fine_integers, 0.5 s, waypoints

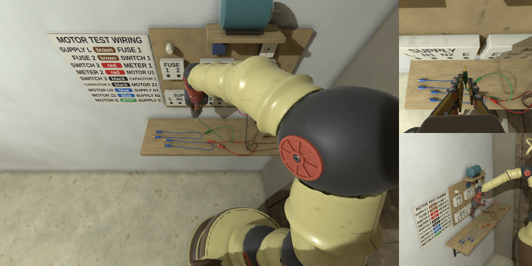R 587 180 181, 35 -1 -94, -1 -100 0, 12. Base. Camera 48 190 742, 59 -3 -81, -4 -100 0
58657,18013,18067,30859,-140,5559,1151,0,0,0

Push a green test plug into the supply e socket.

59493,18029,17343,30882,-535,5730,0,10,-2,1
